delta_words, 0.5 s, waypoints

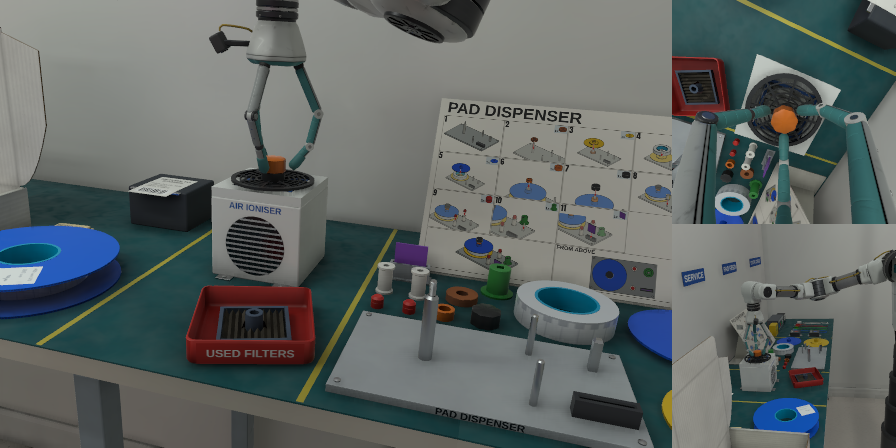R -84 191 860, 0 100 1, 40 -1 92, 44, tips 0 -29 199, 25 14 200, -25 14 199. Base. Camera 362, 2 32 95, 100 -6 0

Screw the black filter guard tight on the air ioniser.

R near 1 ccw 73t500500500i500500500m500500500 B500499500
